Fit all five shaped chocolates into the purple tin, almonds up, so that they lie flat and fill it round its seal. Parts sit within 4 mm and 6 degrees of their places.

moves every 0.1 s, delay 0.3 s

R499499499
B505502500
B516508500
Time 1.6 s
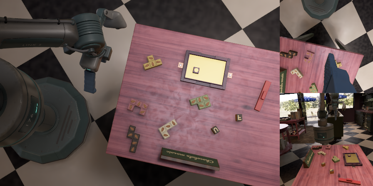C580 R469745323500600500529500596090e387635303

R500499500 B530516500
B541521500
B546523500
B544522500
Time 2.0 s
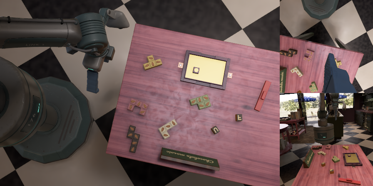C580 R475744323500600500529500596090e394635304

B535518500
B521511500
hold
hold
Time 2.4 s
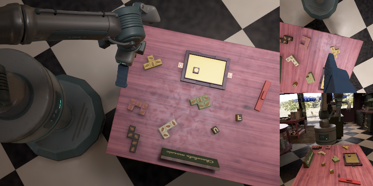C580 R497745328499600500529500596090e414635308

hold
hold
hold
hold
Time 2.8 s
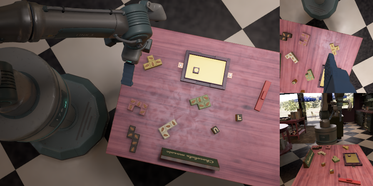C580 R497744328500600500529500596090e415635308

hold
hold
R500500501
R505502505502498498500
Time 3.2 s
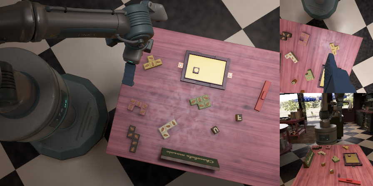C580 R498745328500600500529500596090e416635308

R512504511504497497500
R519506518506495495500
R526509524508493492500
R533511529510492489500
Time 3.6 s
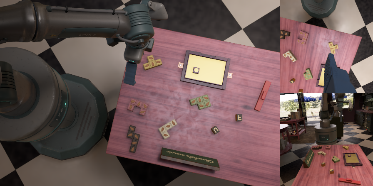C580 R500746330502600503527497596090e418636309

R540511532511492487500
R547511534510492484500
R553512534509493481500
R559512531508494479500
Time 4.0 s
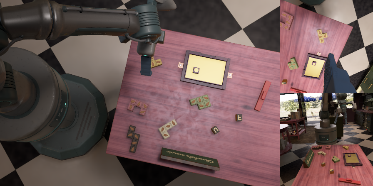C580 R512750341512598514517484597090e423638310

R563512526506495477500
R565512519502497475500
R565513510498500474500
R563515499493503474500
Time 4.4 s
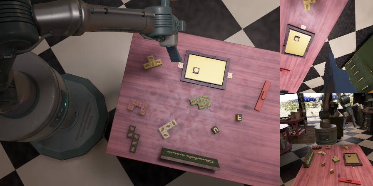C580 R536756354535589527501471596090e435643314

R559518487488506475500
R552520476484509478500
R542523466479512482500
R530527456475515486500
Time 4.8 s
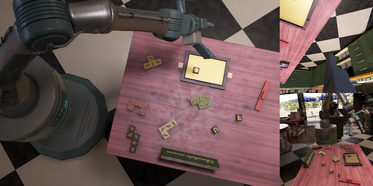C580 R567765356568571519492482598090e453656321

R520528447476520490500
R512526440482527493500
R505522439491533494500
R499519443500536494500
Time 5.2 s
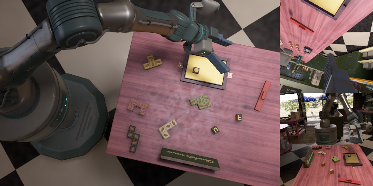C580 R581776338580557482512514598090e465671328

R493517450505536494500
R488518457508535494500
R484519464508532494500
R482519472507529495500
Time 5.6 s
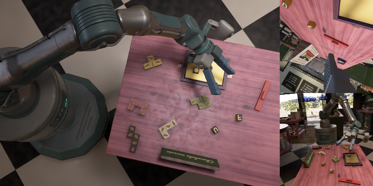C580 R582785315565550443558516580090e475686330

R481517479506525497500
R481516485505521498500
R483513489504517498500
R486511492503513499500
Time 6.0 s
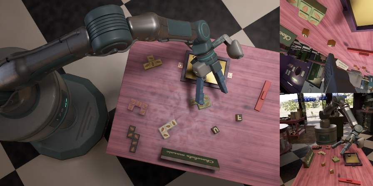C580 R576793303542553427585504552090e479694329

R489507495503509500500
R493503497502505500500
hold
hold
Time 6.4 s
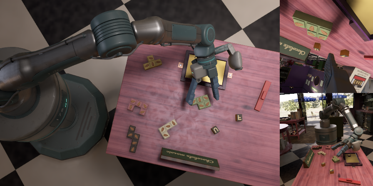C580 R569799300526557422595500531090e482701329

R499499499
hold
hold
hold
R498497499
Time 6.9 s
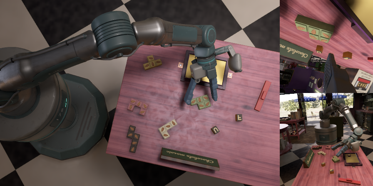C580 R568799299524557422596500529090e482702329

R498496499
hold
hold
R498499499
hold
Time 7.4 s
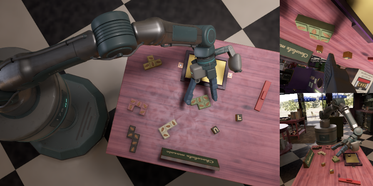C580 R568799299524557422596500529090e482701329

R498498499500500500468
hold
hold
hold
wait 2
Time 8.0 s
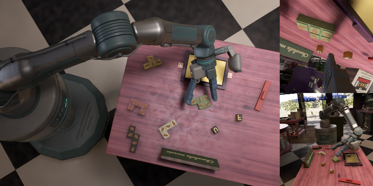C580 R568799299524557422596500529069e482701329

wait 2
R500504495
R502509490
R503511486500501500500
R503510486
R501510490
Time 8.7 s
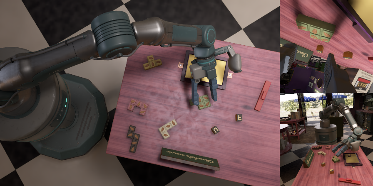C580 R568800298524557422596500529058e482701328

R500510495
R499509498
R498508499
R499506499
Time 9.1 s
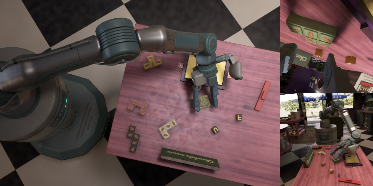C580 R570806293523557421596500528058e484707326

R499504500
R498502499
R497501499
hold
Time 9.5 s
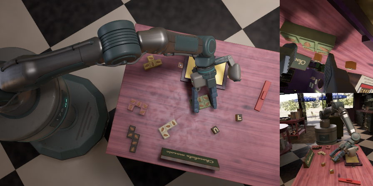C580 R570809293523557421596500528058e485710326

hold
R498499500500500500486
hold
hold
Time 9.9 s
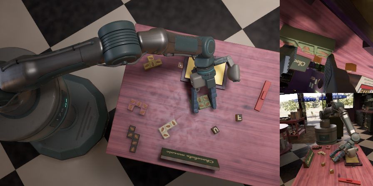C580 R569810293523557421596500528058e485710326

R499498499
R499497499
R499492499500500499495
R499485499
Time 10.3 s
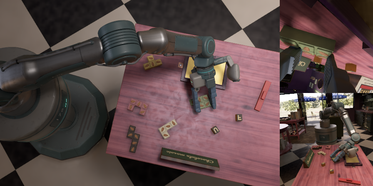C580 R569810293523557421596501528048e485710326

R499477500500498500500
R498474501500496500500
R498479503500494500500
R499486505500491500500
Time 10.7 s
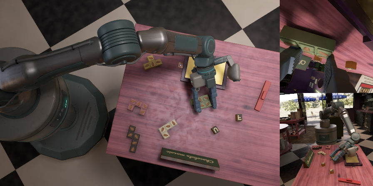C580 R569808293523557421596500528048e485707326

R501492507500486500500
R501496508500483500500
R500498508500482500500
R499498508500482500500
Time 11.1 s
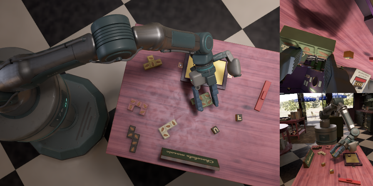C580 R570799295533557425592500540048e481695325

R499498509500482500500
R499499509500482500500
R500499509500482500500
R500498509500482501500
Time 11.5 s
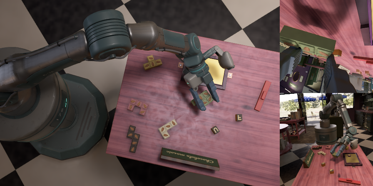C580 R570799298552557436578500563048e477688324

R499498510500481501500
R499498510501481500500
R498499509501482500500
R499499509500482500500
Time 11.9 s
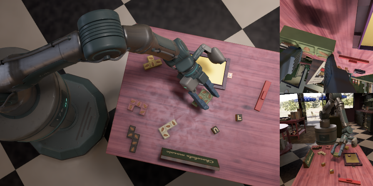C580 R571799302565557450561501579048e476684322

R499498510500481500500
R498498510500481500500
R498498510500481500500
R498499509500481500500
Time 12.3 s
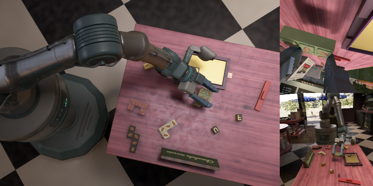C580 R571799307576557470537500593048e474680317

R498498509500481500500
R498498510500482500500
R498498510500482500500
R498498510500481500500
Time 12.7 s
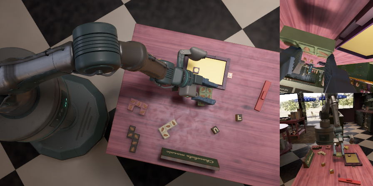C580 R571799311582557492510500600048e474677311

R498498509500481500500
R498498510500481500500
R497498510500481500500
R497499510500481500500
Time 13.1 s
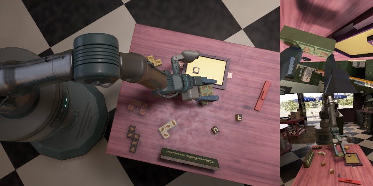C580 R570799317580558517479500598048e474677303

R497498510500481499500
R496498509500481499500
R496498510500481500500
R496499510500481500500
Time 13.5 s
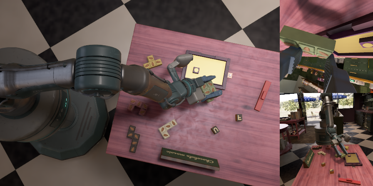C580 R570799321572558538453500588048e475679297

R496499510499481500500
R496498509500481500500
R495498509500482500500
R495498509500482500500
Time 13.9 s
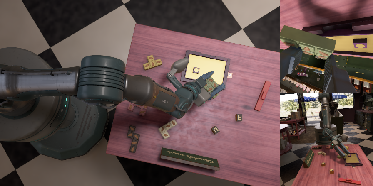C580 R568799326559557557431500572048e477683293

R495499510500481500500
R496499509500481500500
R496501508500483499500
R496502507500486499500
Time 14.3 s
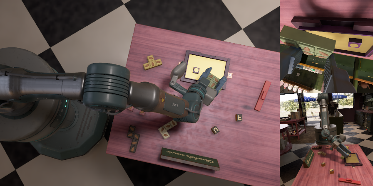C580 R567799329544558569416499554048e479687291

R496504505500489500500
R497504503500492500500
R498502502500495499500
R498501501
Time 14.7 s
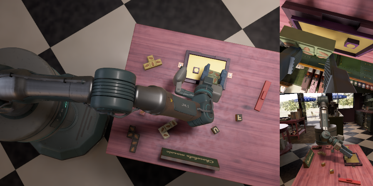C580 R566800333523557578404500529048e483696290

hold
R498499499500500500500
hold
hold
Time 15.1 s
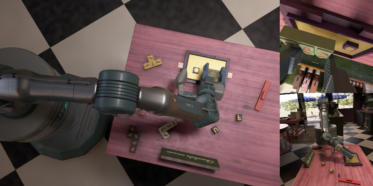C580 R565802334518557580403500522048e484699290

hold
R499499501
R499501502
R499503503500499501500
R499504502
R499504501
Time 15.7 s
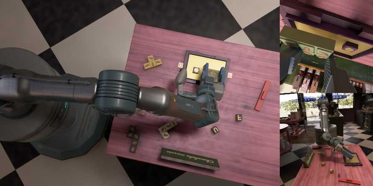C580 R565802334518557580403500522048e484699290

R499504500
R499503500
R499503499
R499503498
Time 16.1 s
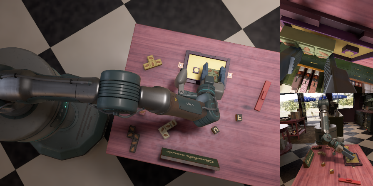C580 R565805335517558580402499521048e485702290

R499503498
R499501498
hold
hold
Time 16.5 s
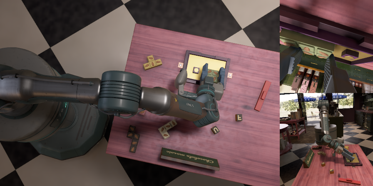C580 R565807335517558580402499521048e486703290

hold
R499499500501500500510
R498499500501500500505
R498499500500500500500
hold
